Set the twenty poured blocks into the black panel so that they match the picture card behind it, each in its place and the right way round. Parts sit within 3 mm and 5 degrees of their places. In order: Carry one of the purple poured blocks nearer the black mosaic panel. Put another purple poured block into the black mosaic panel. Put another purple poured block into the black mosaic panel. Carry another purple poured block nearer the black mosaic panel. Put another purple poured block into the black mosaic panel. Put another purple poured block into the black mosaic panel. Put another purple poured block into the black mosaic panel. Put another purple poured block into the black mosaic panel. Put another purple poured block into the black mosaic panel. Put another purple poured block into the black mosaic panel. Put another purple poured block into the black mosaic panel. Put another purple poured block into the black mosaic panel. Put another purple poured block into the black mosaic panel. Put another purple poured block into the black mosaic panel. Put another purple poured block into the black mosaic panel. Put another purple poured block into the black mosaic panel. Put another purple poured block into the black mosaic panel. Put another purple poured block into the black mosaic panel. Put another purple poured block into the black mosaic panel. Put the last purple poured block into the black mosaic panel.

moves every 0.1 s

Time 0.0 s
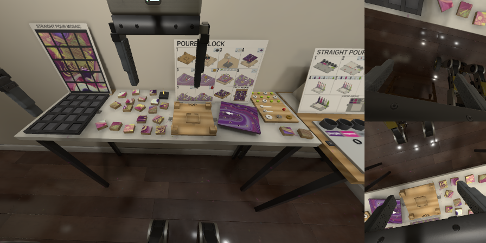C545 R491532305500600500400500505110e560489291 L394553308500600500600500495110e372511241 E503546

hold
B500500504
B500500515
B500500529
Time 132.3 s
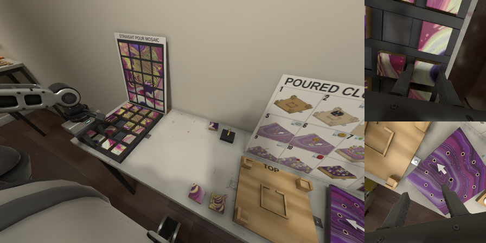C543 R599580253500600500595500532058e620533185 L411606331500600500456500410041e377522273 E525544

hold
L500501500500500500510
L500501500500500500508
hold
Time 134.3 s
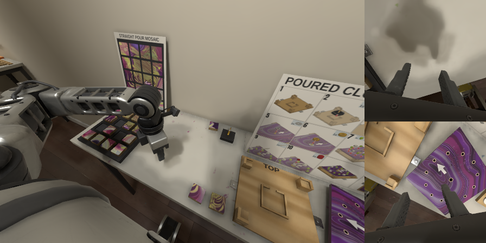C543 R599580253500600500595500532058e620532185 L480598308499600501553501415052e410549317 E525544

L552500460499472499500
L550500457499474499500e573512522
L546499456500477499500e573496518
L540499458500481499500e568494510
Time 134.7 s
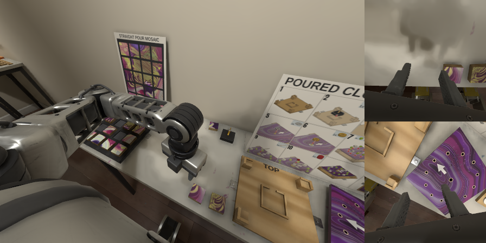C543 R599580253500600500595500532058e620533185 L502598290500600501581500441052e441554327 E525544

L529502467499487500500e552495503
L518503479499492500500e533492501
L508502490
hold
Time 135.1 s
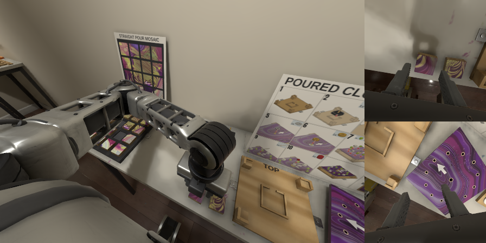C543 R599580253500600500595500532058e620533185 L510598280500600500588501453052e457551328 E525544

hold
L500500500
L501502500
L500512500
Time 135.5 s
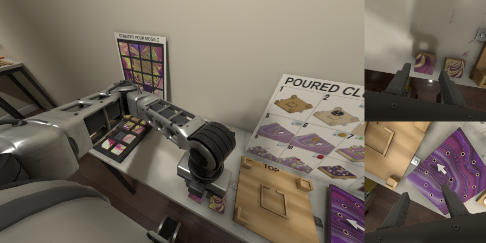C543 R599580253500600500595500532058e620532185 L511599280500600500588500453052e457552328 E525544

L500523499
L500524499
L500518500
L500510501
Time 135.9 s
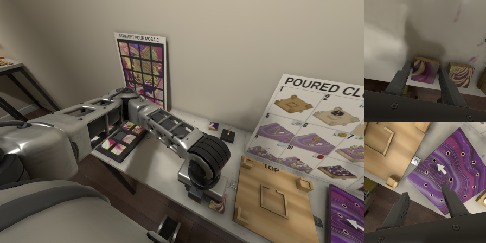C543 R599580253500600500595500532058e620532185 L511607280500600500588500453052e456557326 E525544

L500503500500499500460
L500500500500499500460
L500500500500500500460
L500500500500500500490
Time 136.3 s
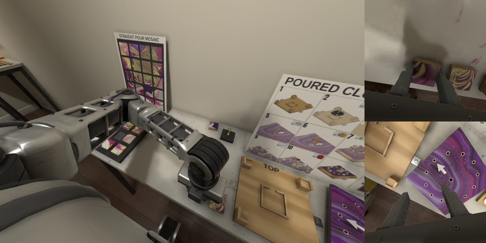C543 R599580253500600500595500532058e620532185 L511608280500600500588500453041e455557326 E525544

L500497500500500500490
L500485500500500500490
L498474503500502500500
L487473520500507500500
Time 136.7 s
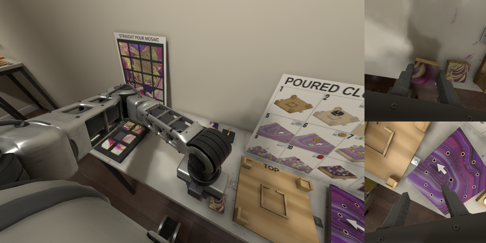C543 R599580253500600500595500532058e620533185 L510601281500600500587500451041e456554327 E525544

L474478539500512500500
L464488549500517500500
L459496551500520501500
L456500550500522501500
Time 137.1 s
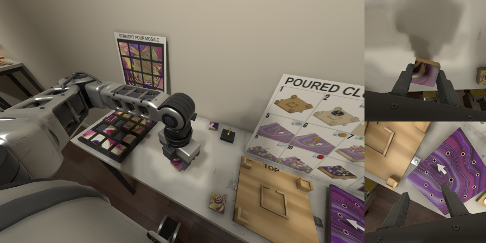C543 R599580253500600500595500532058e620532185 L497596299500600500575499433041e430546327 E525544

L454500549500523500500
L451500547501524500500e440484470
L448501544501526500500e449484467
L446501541500527501500e455486466
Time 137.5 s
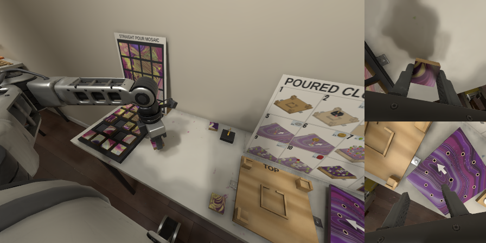C543 R599580253500600500595500532058e620532185 L473597322501600500542499409041e403539314 E525544

L445500539500527501500
L443499536501527500500
L441500533501527500500
L439500529500526501500
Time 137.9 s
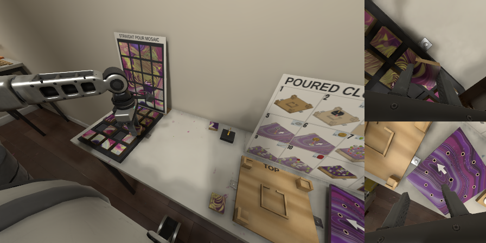C543 R599580253500600500595500532058e620532185 L448597337501600500504500400041e389535299 E525544

L438500526500525501500
L436500523500524500500
L436500520501522500500
L437501516501520500500
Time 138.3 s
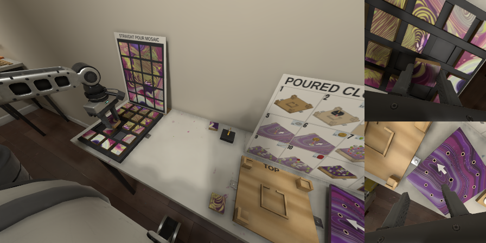C543 R599580253500600500595500532058e620532185 L420597347501600500471500404041e382532288 E525544

L441503512500517501500
L458510507500512501500
L476515504501507501500
L490511501
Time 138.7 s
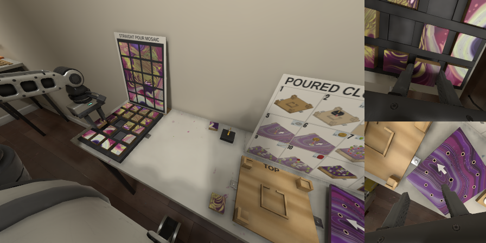C543 R599580253500600500595500532058e620532185 L404601350500600500457500410041e380530284 E525544

L497504500500501500500
hold
hold
L502504500
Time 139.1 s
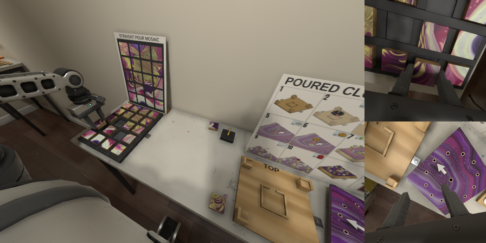C543 R599580253500600500595500532058e620532185 L404601350500600500456500410041e380530284 E525544

L502508500
L501509500
L501507500
L501506500
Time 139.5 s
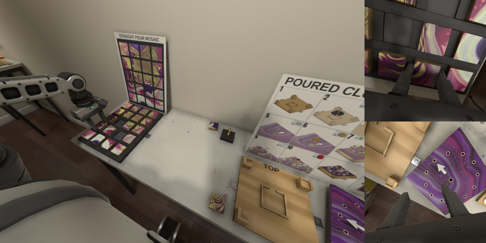C543 R599580253500600500595500532058e620533185 L404605350500600500456500410041e380531285 E525544

L500506500
hold
hold
hold
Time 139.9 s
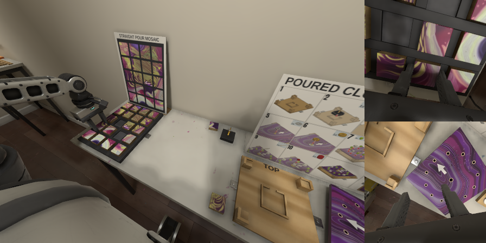C543 R599580253500600500595500532058e620532185 L404606350500600500457500410041e381531285 E525544

hold
L501501500500501500510
L501501500500501500508
hold
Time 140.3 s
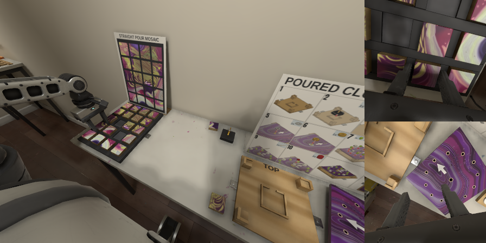C543 R599580253500600500595500532058e620533185 L404606350500600500456500410049e380531285 E525544

hold
L500494500
L500480500
L515475498500506500500
L541484496500517500500
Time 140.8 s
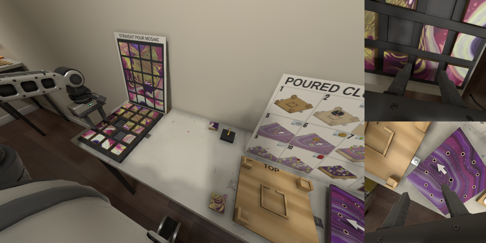C543 R599580253500600500595500532058e620533185 L407600350500600500453500412049e380530284 E525544

L559495493500527500500
L565499489500532500500
L565499484500536500509
L564499481499539500500
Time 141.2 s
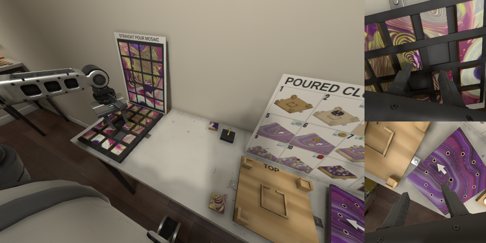C543 R599580253500600500595500532058e620532185 L433598345500600500418500442057e384533293 E525544

Re501500500 L563500479499542500500e519507530
L563500476500544499500
L562499473500545499500
L559500469500546500500
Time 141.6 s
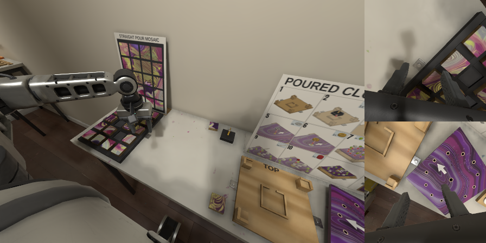C543 R599580253500600500595500532058e620533185 L457598336500600500400500495058e394537306 E525544

L557500468500547500500
L556500465499547499500e543507533
L554500462499546499500
L552499460500545500500
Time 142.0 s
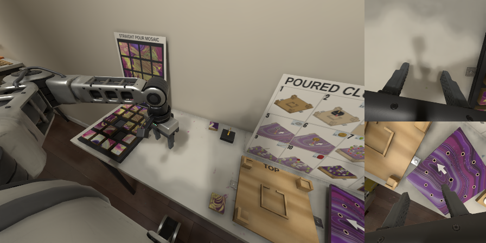C543 R599580253500600500595500532058e620533185 L485598319500600500427500568058e413540320 E525544

L551499457500545500500
L550499454500544499500
L547500452500541499500
L545500450500539500500
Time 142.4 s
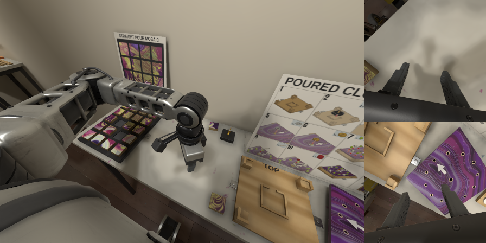C543 R599580253500600500595500532058e620533185 L506597299500600500484500599058e441544329 E525544

L542499449499536500500e571500500
L538499449499532500500
L530501456500524499500
L520503468500515499500
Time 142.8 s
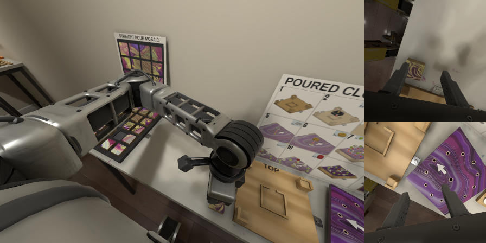C543 R599580253500600500595500532058e620533185 L522598278500600500531500595058e469544327 E525544

L511503482499508499500
hold
L501500499
L500500500500500500500
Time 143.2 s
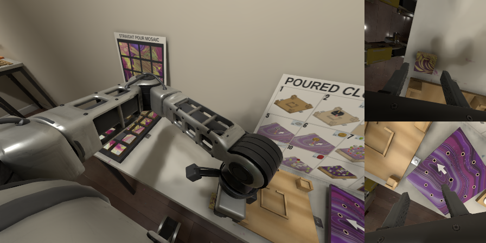C543 R599580253500600500595500532058e620533185 L525598273500600500538500593058e474545325 E525544

hold
L500507500
L500518500
L500524500
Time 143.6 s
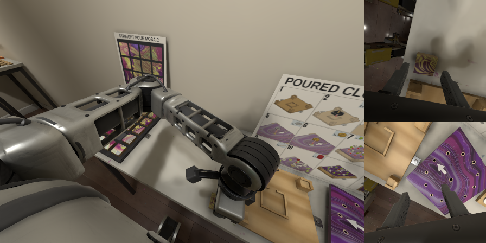C543 R599580253500600500595500532058e620533185 L525602273500600500538500593058e474547325 E525544

L500521500
L500514500
hold
L500501500500500500460
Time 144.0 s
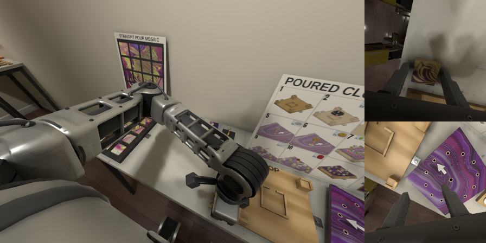C543 R599580253500600500595500532058e620533185 L525608273500600500538500593058e474550324 E525544

L500500500500500500460
L500500500500500500460
L500500500500500500490
L500493500500500500490
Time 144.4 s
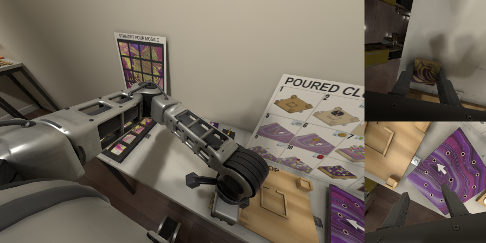C543 R599580253500600500595500532058e620533185 L525608273500600500538500593041e474550324 E525544

L500479500500500500490
L490472508500490500500
L474474521500472500500
L462483531500459500500
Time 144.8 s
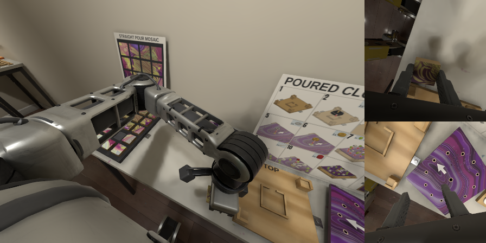C543 R599580253500600500595500532058e620533185 L520598278501600500520500598041e467546327 E525544

L459493533500455500500
L460499532500454501500
L462500531500453501500
L464500529500453500500
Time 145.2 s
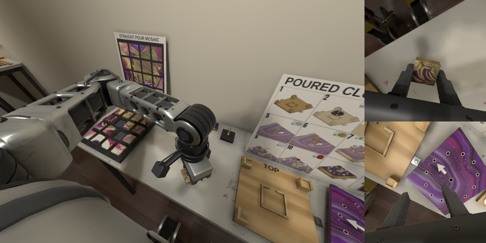C543 R599580253500600500595500532058e620533185 L505596290500600500461500592041e441545329 E525544

L466500528500453500500
L467501527500453501500
L467501526500454501500
L468500526500454500500
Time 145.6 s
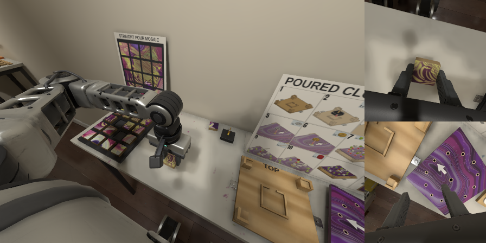C543 R599580253500600500595500532058e620533185 L488597303500600500407500536041e419544323 E525544

L469500525500453500500
L470500525500453501500
L469500525500453501500
L469500525500453500500
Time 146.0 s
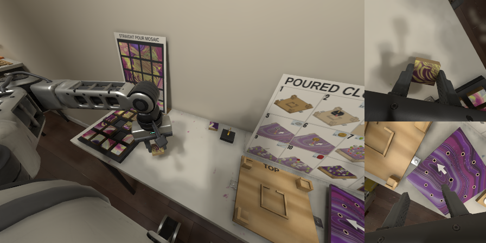C543 R599580253500600500595500532058e620533185 L475597314500600500406500467041e403541314 E525544

L469500524500454500500
L470500525500454500500
L469500525500453501500
L469500526501453501500
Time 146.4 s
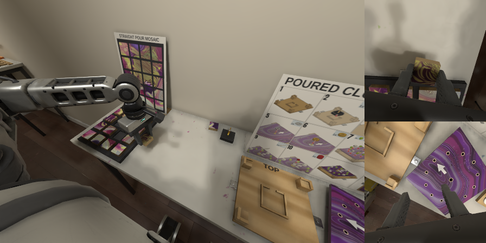C543 R599580253500600500595500532058e620533185 L463597324500600499442500418041e393538304 E525544

L468500526501454500500
L467500526500454500500
L466500528500453500500
L464500529500453500500
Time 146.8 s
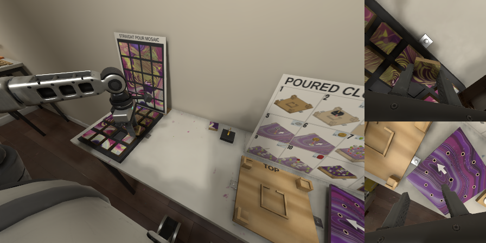C543 R599580253500600500595500532058e620533185 L447597337500600500518500402041e387535297 E525544

L462500530500454500500
L460500532500454500500
L459501534500456501500
L464506529501463501500
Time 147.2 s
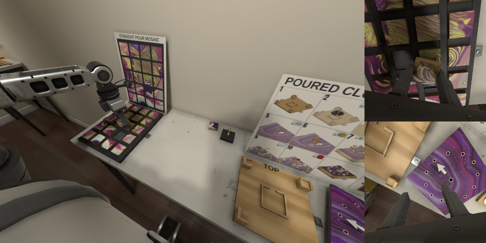C543 R599580253500600500595500532058e620533185 L430597351500600499576499435041e386534295 E525544

L476513519501475501500
L488514510500487501500
L496508504500495500500
hold
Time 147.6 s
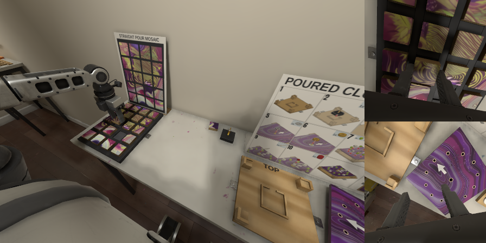C543 R599580253500600500595500532058e620533185 L423601357500600500590500456041e386535296 E525544

hold
hold
L500504500
L500508500500501500500
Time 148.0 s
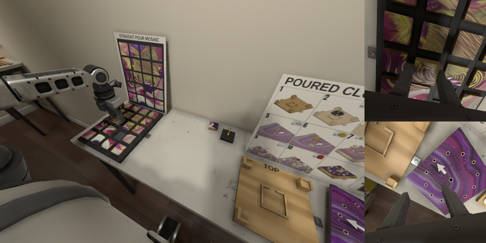C543 R599580253500600500595500532058e620533185 L423602357500600500590500456041e386535296 E525544

L500508500
L500506500
L500506500
L501506500
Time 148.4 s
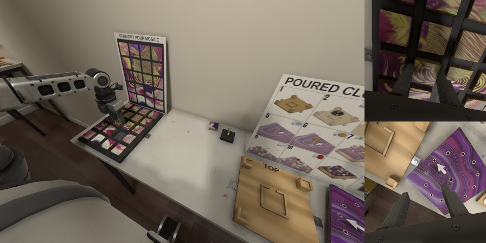C543 R599580253500600500595500532058e620533185 L423605357500600500590500456041e387536296 E525544

hold
L500501500
hold
hold
L500501500500500500510
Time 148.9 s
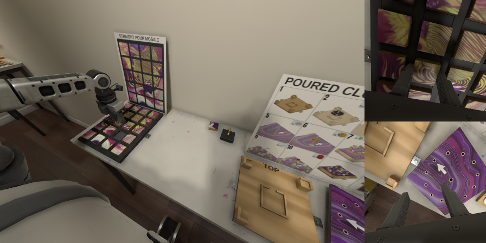C543 R599580253500600500595500532058e620533185 L423606357500600500590500456041e387536296 E525544

L500501500500500500508
hold
hold
L500493500
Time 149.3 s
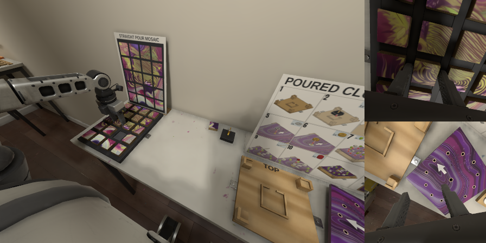C543 R599580253500600500595500532058e620533185 L423606356500600500590500456049e387536296 E525544

L500481500
L514477500
L537484499501499500500
L556493498502498499500
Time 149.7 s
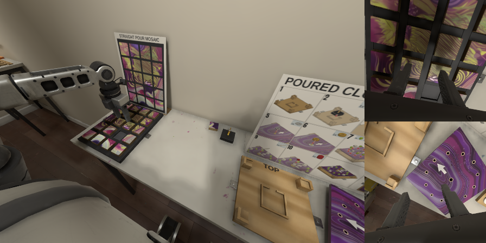C543 R599580253500600500595500532058e620533185 L434598356500600501590500457049e388536298 E525544

L563497498502498499500
L564499498503498499503
L565499498503497499500
L565499498503497498500e535511530
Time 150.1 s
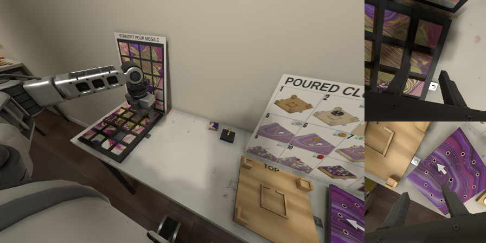C543 R599580253500600500595500532058e620533185 L462598355502600505592500460052e399542310 E525544

L565500498503497498500e538508529
L564500498503497498500
L564499498503497499500
L564499498503498499500
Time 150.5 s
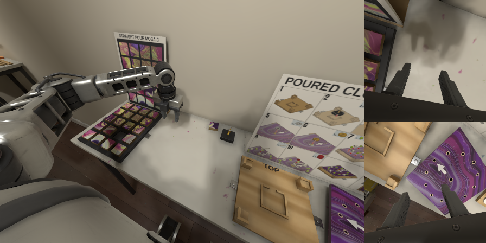C543 R599580253500600500595500532058e620533185 L490597354503599509593500464052e418546322 E525544

L565499498503498498500
L564499498503497498500
L564499498503497499500
L563499498503498499500e558498506
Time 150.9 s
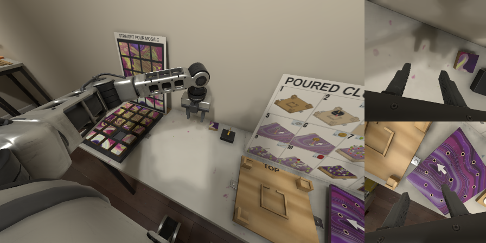C543 R599580253500600500595500532058e620533185 L518597353504599513595500468052e442549328 E525544

L560499498503498499500e556497501
L550500499e547498497
L535503498501499499500e532499496
L519503500501500499500
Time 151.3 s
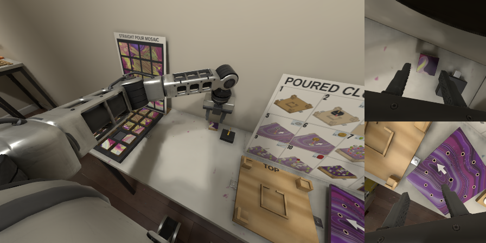C543 R599580253500600500595500532058e620533185 L536598352504599516595500470052e463548328 E525544

L507502501
hold
hold
hold
L499512500
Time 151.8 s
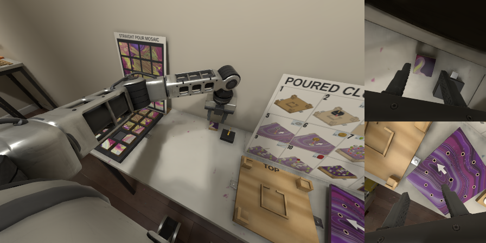C543 R599580253500600500595500532058e620533185 L537598352505599516595500470052e464548327 E525544

L499524500
L499525500
L500518500
L500510500
